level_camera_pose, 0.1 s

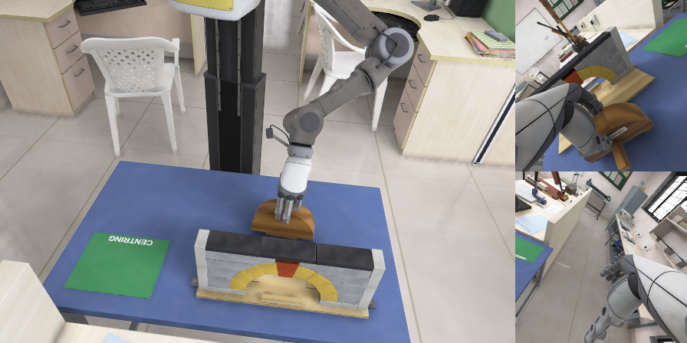R -646 304 985, 0 100 0, -39 0 -92, 104, tips 9 -10 133, 25 112 135, 7 113 135, -11 113 131. L 100 705 658, 0 100 0, 20 0 98, 41, tips 14 -22 134, 25 -80 135, 7 -80 135, -11 -45 61. Base. Camera 799, 3 66 75, 100 -4 0
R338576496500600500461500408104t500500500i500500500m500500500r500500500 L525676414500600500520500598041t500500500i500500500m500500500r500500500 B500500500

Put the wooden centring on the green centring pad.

L521669414500600500519500598027t502468490i498517496m499517495r499499499
